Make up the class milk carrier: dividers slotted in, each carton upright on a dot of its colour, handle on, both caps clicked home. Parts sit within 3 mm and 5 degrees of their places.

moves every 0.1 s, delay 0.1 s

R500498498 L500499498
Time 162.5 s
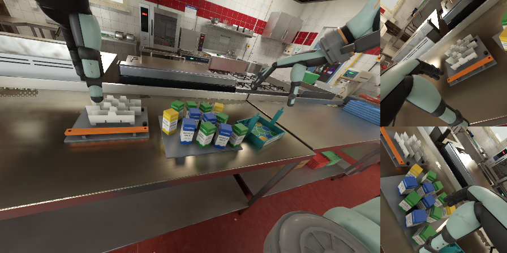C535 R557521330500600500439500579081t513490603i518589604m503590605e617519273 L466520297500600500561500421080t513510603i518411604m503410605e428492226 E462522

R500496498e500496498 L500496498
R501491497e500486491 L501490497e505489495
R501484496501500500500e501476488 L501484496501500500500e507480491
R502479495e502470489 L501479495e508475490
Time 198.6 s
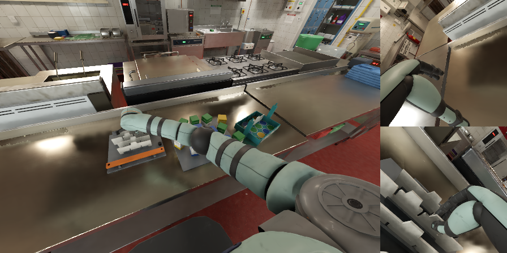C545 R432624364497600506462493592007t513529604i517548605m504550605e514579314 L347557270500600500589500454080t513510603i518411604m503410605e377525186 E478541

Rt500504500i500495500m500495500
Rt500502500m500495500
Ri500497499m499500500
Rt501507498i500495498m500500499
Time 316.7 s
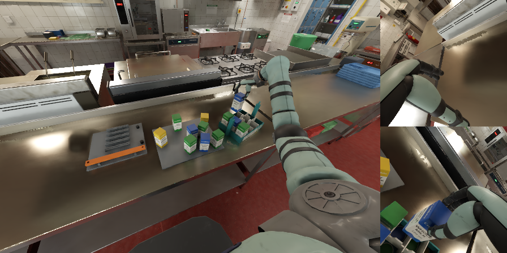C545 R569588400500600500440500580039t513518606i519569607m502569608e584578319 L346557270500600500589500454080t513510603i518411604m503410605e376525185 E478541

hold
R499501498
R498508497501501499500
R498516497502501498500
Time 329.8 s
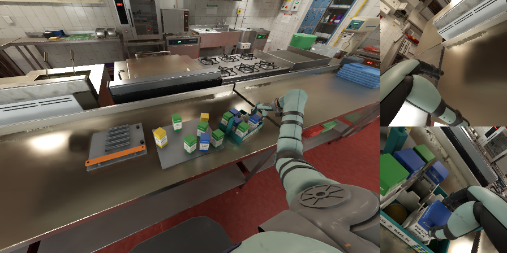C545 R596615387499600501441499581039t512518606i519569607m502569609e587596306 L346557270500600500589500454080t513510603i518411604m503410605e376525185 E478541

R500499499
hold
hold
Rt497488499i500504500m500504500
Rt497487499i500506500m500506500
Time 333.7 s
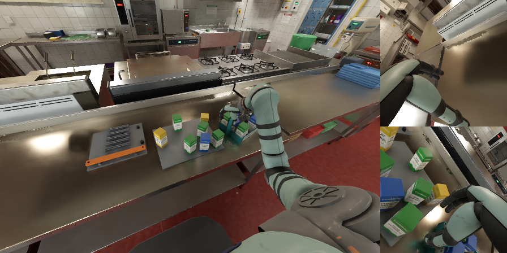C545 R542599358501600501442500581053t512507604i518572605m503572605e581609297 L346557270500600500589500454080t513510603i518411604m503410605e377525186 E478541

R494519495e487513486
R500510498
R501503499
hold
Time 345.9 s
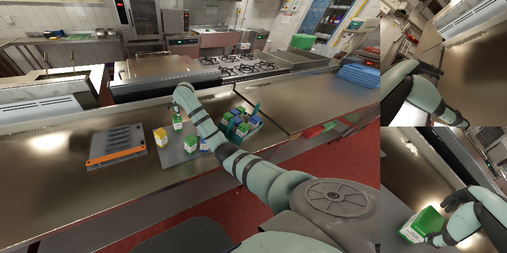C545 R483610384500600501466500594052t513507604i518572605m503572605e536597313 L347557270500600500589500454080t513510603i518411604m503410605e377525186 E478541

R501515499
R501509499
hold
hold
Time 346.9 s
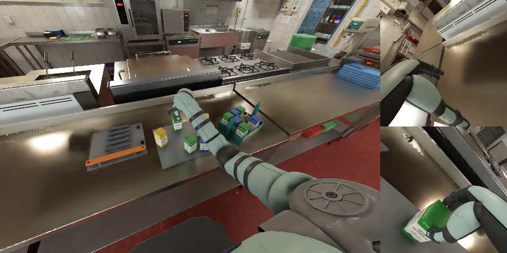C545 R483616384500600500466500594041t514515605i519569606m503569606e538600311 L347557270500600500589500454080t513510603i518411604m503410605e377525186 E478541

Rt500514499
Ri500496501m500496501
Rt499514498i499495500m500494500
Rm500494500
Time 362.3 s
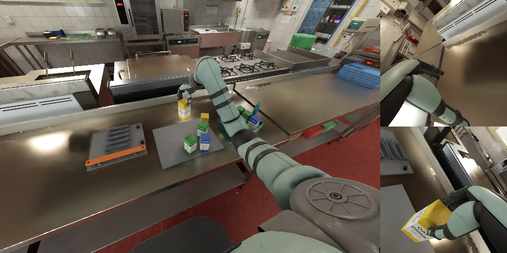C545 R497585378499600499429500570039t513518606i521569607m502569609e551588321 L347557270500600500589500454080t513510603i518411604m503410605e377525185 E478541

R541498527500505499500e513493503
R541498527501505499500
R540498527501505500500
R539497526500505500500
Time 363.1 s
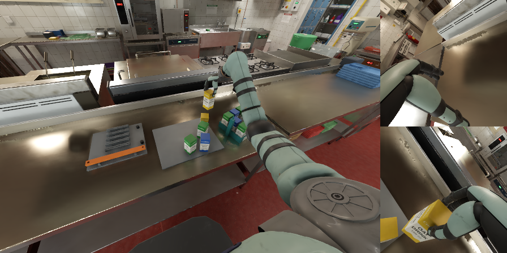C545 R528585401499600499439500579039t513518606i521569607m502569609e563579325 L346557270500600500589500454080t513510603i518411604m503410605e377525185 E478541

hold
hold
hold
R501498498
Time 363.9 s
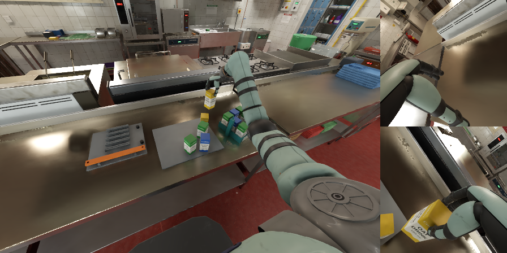C545 R530585402500600500439500579039t513518606i521569607m502569609e564579325 L347558270500600500589500454080t513510603i518411604m503410605e377525185 E478541

B494464500
B493453500
B492445500
B490441500
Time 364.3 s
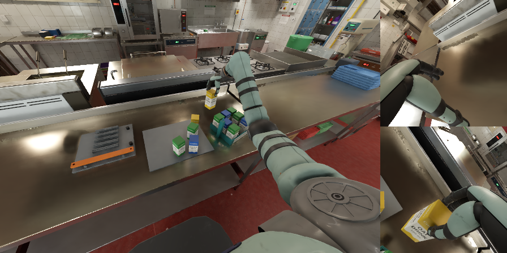C545 R531585402500600500439500579039t513518606i521569607m502569609e563579325 L348557271500600500589500454080t513510603i518411604m503410605e375525185 E478541

B490440499
B490441499
B491445500
B492452500
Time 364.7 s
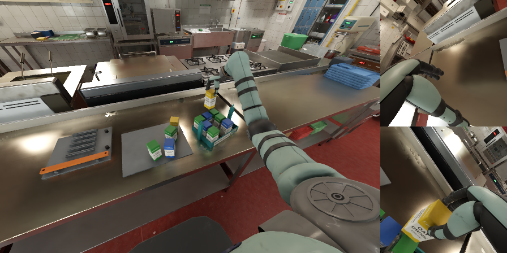C545 R529585402499600500439500579039t513518606i521569607m502569609e560579324 L346557270500600500589500454080t513510603i518411604m503410605e373525184 E478541

B494461500
B496472500
B498485500
hold
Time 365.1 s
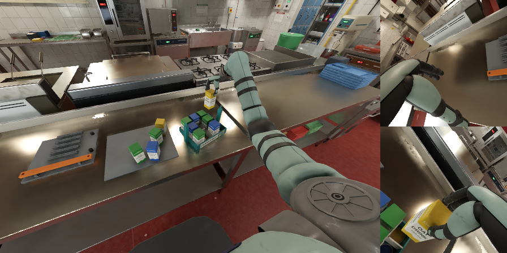C545 R528586402499600499439500579039t513518606i521569607m502569609e560579324 L346556270499600500589500454080t513510603i518411604m503410605e373525184 E478541

hold
hold
hold
hold
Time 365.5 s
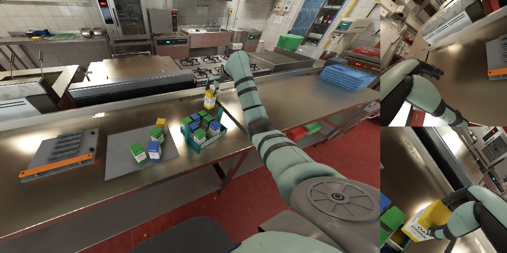C545 R530585402500600500439500579039t513518606i521569607m502569609e565579326 L347558270500600500589500454080t513510603i518411604m503410605e378525186 E478541

hold
hold
hold
hold
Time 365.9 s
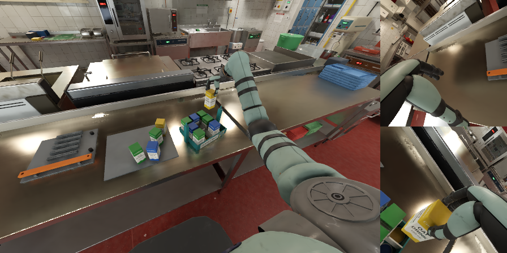C545 R529586402499600500439500579039t513518606i521569607m502569609e563579325 L346557270500600500589500454080t513510603i518411604m503410605e376525185 E478541

hold
R501499498
R502500499
R502500499
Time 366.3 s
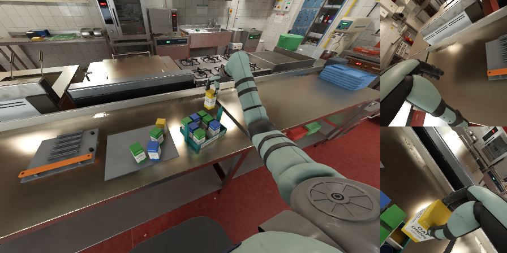C545 R530586402500600500439500579039t513518606i521569607m502569609e564579325 L347557270500600500589500454080t513510603i518411604m503410605e377525185 E478541

R502500499
R501500498
R501500498
R501500499
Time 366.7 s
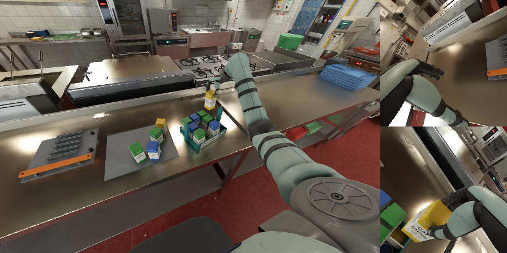C545 R530587402500600500439500579039t513518606i521569607m502569609e564579325 L347557270500600500589500454080t513510603i518411604m503410605e377525185 E478541

R501500499
R501500498
R501500498
R501499499500501500500
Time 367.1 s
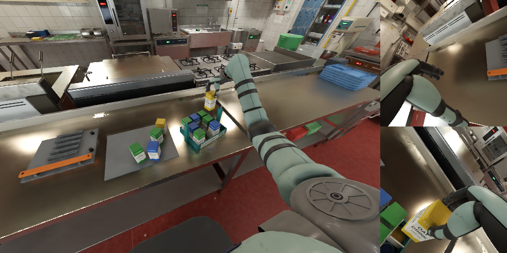C545 R530588402500600500439500579039t513518606i521569607m502569609e564580324 L347557270500600500589500454080t513510603i518411604m503410605e377525185 E478541

hold
R501498499500500500500
hold
R501499498
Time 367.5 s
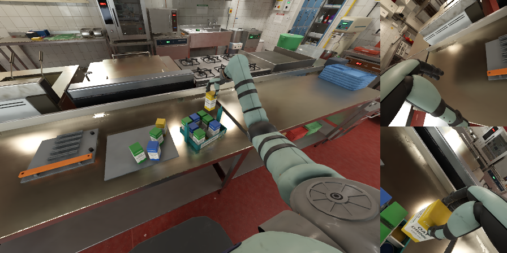C545 R530588402500600499439500580039t513518606i521569607m502569609e564580324 L347557270500600500589500454080t513510603i518411604m503410605e377525185 E478541

R500506498502500500500
R500515498503499500500
R500525499
R500531499
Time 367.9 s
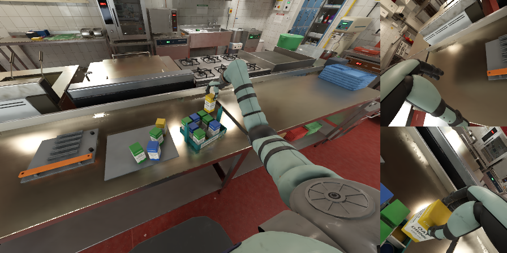C545 R530594402500600502439498579039t513518606i521569607m502569609e565583323 L347557270500600500589500454080t513510603i518411604m503410605e377525185 E478541

R501528498
R501522498
R501519499
R501518499
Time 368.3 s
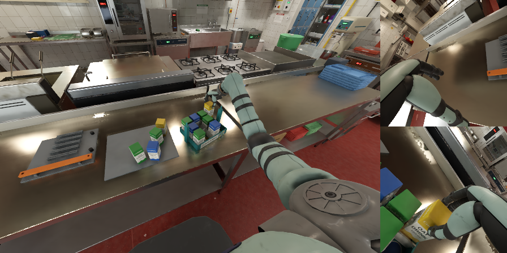C545 R530606401500600502439498579039t513518606i521569607m502569609e566589319 L346557270500600500589500454080t513510603i518411604m503410605e377525185 E478541

R500516499
R500516500
R501513500
R501508499
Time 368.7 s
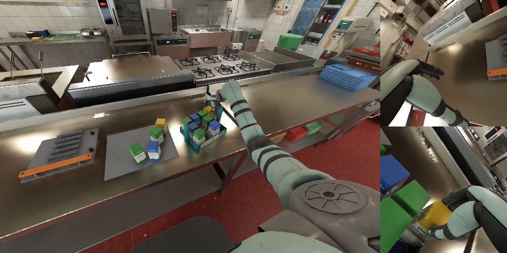C545 R530615402500600502439499579039t513518606i521569607m502569609e566592318 L346557270500600500589500454080t513510603i518411604m503410605e377525185 E478541

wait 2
R501499499
hold
Rt498494499i500503500m500503500
Rt497486499i500505500m500505500
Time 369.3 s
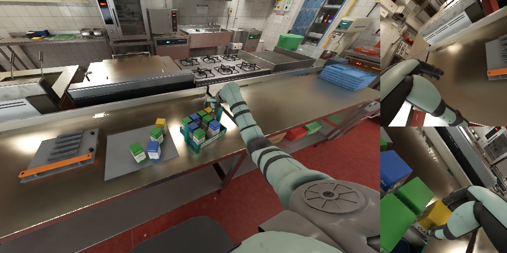C545 R530616402500600502439498579039t513518606i521569607m502569609e566593317 L346557270500600500589500454080t513510603i518411604m503410605e377525186 E478541

Ri500506500m500507500
R501499499t498487498i500503499m500504499
Ri499502499m501502499
Rt499498500i498502499m501501499
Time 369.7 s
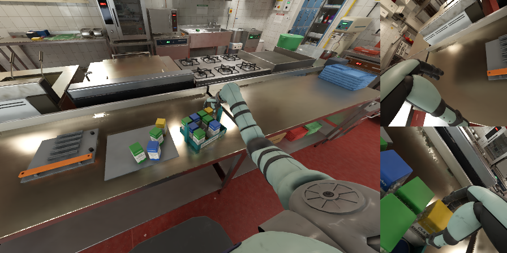C545 R530616402500600502439498579058t511505605i521575607m502575609e566593317 L346557270500600500589500454080t513510603i518411604m503410605e377525185 E478541

Rt500502500i498500499m501501498
hold
Ri499499499m500499498
Rt500501500i499499500m500498499
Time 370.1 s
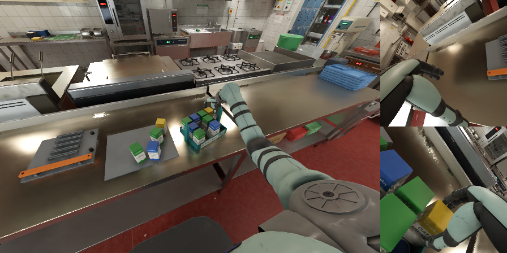C545 R530616402500600502439498579058t510504604i518574605m503575606e566593317 L346557270500600500589500454080t513510603i518411604m503410605e377525185 E478541

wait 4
R500499499
hold
R500498499
hold
hold
R500490499t503502501i500499500m500498500
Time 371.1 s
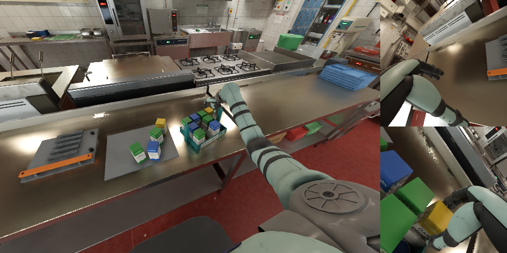C545 R530616402500600502439498579057t510505604i518574606m503574605e566593317 L346557270500600500589500454080t513510603i518411604m503410605e377525185 E478541

R498480497t503504501m500499500
R489471491501498501500t502509500i500496500m500497500
R479468484503497501500t501500500i500501500m500499500
R469477478504495500500t500505500i500496500m500497500e489507497
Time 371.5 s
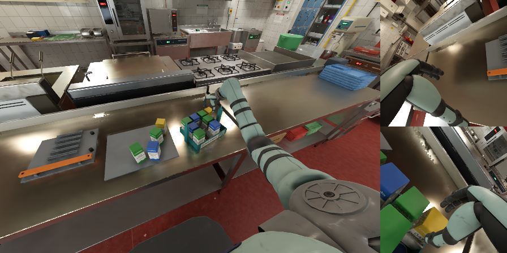C545 R527609400499600503438497578051t513509605i518572606m503573605e565592318 L346557270500600500589500454080t513510603i518411604m503410605e377525185 E478541

R461489473504494500500t500496500i500501500m501500500
R457496471504494501500
R457498470504493501500i500501500m500501500
R458499470504493501500
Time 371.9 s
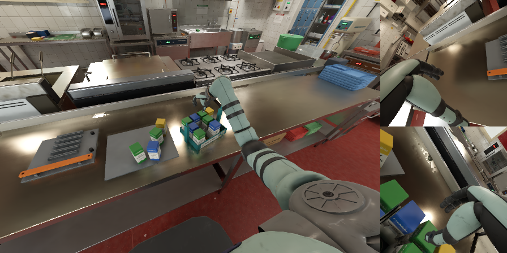C545 R511603389499600510432492573051t513508605i518572606m504571605e561597315 L346557270500600500589500454080t513510603i518411604m503410605e377525186 E478541

R458499471504493501500
R458499471504493501500
R458499471504493501500e478510492
R458499471504493501500
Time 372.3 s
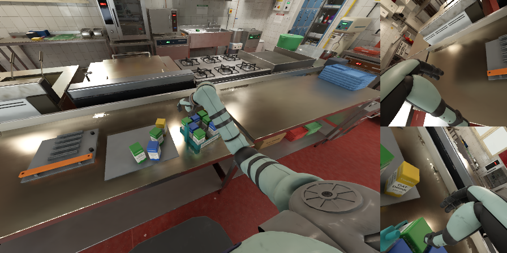C545 R492603376497599516425487564053t513507605i518572606m503572605e554602312 L346557270500600500589500454080t513510603i518411604m503410605e377525186 E478541

R459499471505494501500
R461499473505494501500
R464500474504494500500
R468503476503494500500
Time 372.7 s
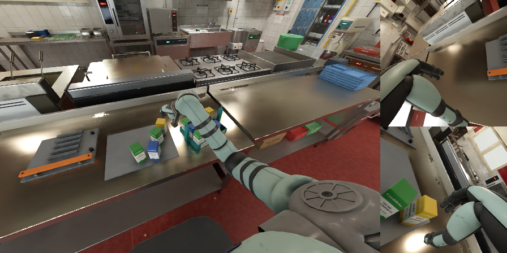C545 R473603364494597523419482556053t513507605i518572606m503572605e545605308 L347557270500600500589500454080t513510603i518411604m503410605e377525186 E478541

R472508480503495501500e491501496
R482513487502497501500e502500500
R492515493e506501500
R499510498
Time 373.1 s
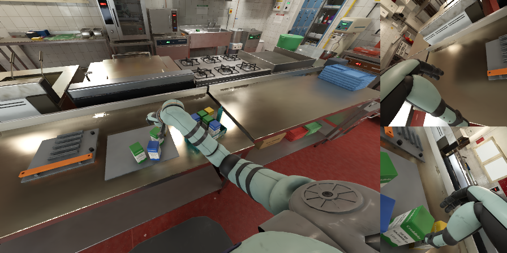C545 R460607356492596527415479549053t513507605i518572606m503572605e541606306 L347557270500600500589500454080t513510603i518411604m503410605e377525186 E478541

hold
R501499499
hold
R501499499
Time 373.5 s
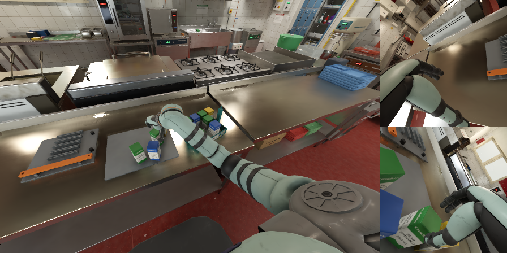C545 R459610355492596527415479549053t513507605i518572606m503572605e542606306 L347557270500600500589500454080t513510603i518411604m503410605e377525186 E478541

R502504500500499500500
R502510501
R502512500
R502511499
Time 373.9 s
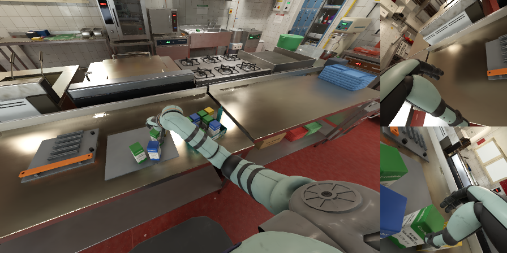C545 R460612355492596527415479548053t513507605i518572606m503572605e543607306 L347557270500600500589500454080t513510603i518411604m503410605e377525186 E478541

R502506499
R501501500
hold
hold
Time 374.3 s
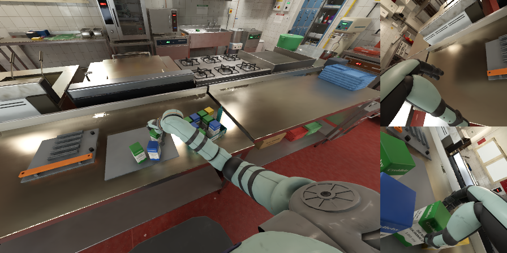C545 R460616355492596527415479548053t513507605i518572606m503572605e544608304 L347557270500600500589500454080t513510603i518411604m503410605e377525186 E478541

Rt501506500i500495500m500494500
Rt501513500i501493500m499495501
Ri501495501
Rt501511500i501496501m499496501
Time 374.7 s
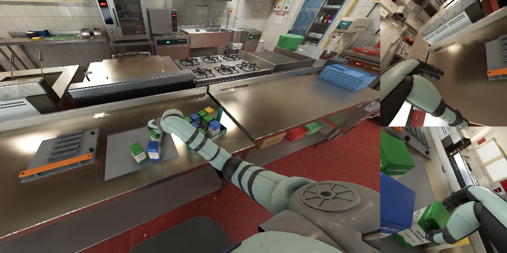C545 R460616355492596527415479548042t513513605i518568606m503568606e544608304 L347557270500600500589500454080t513510603i518411604m503410605e377525186 E478541

Rt501513499i501496501m500496501
Rt501514498i501494500m500496501
Rt500514499m501495501
hold
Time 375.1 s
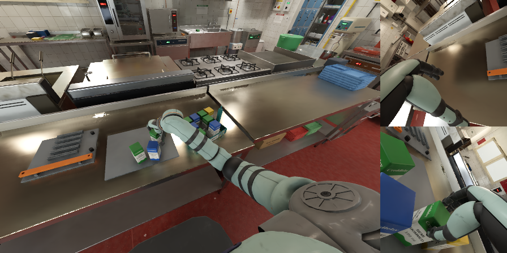C545 R460616355492596527415479548040t514516605i520568607m502569608e544608305 L347557270500600500589500454080t513510603i518411604m503410605e377525186 E478541

R501499499
Rt500513498m500494499
hold
hold
R502489500
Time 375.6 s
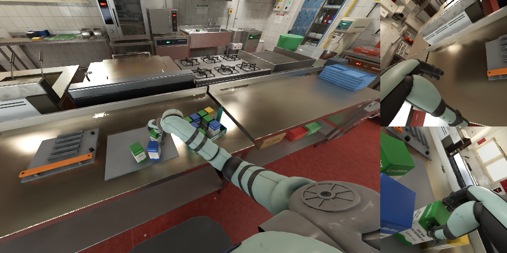C545 R460616355492596527415479548039t513517606i520569607m503569609e544608305 L347557270500600500589500454080t513510603i518411604m503410605e377525186 E478541

R502477500
R501463499
R500451498
R501445499
